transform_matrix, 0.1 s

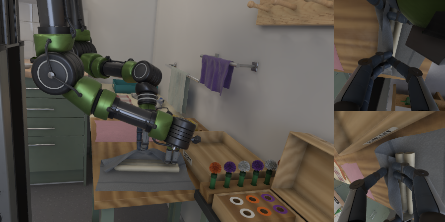R 446 -107 49, 9 51 -85, -16 -84 -52, 11, tips 0 -14 145, 12 14 146, -12 15 146. L 344 -126 94, 0 14 -99, -3 -99 -14, 0, tips 0 4 145, 12 -3 147, -12 -1 146. Camera 199 -919 455, 25 93 -28, 97 -23 10
right matrix: 0.982 -0.162 0.095 0.446 -0.188 -0.837 0.514 -0.107 -0.004 -0.522 -0.853 0.049; gripper: 0.011; thumb: 0.000 -0.014 0.145; index: 0.012 0.014 0.146; middle: -0.012 0.015 0.146
left matrix: 1.000 -0.030 0.000 0.344 -0.030 -0.989 0.142 -0.126 -0.004 -0.142 -0.990 0.094; gripper: 0.000; thumb: 0.000 0.004 0.145; index: 0.012 -0.003 0.147; middle: -0.012 -0.001 0.146

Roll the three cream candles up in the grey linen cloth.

right matrix: 0.982 -0.165 0.096 0.446 -0.190 -0.840 0.509 -0.108 -0.003 -0.518 -0.856 0.047; gripper: 0.000; thumb: 0.000 0.000 0.138; index: 0.012 0.002 0.142; middle: -0.012 0.002 0.142
left thumb: 0.000 -0.014 0.135; index: 0.012 0.012 0.139; middle: -0.012 0.013 0.139
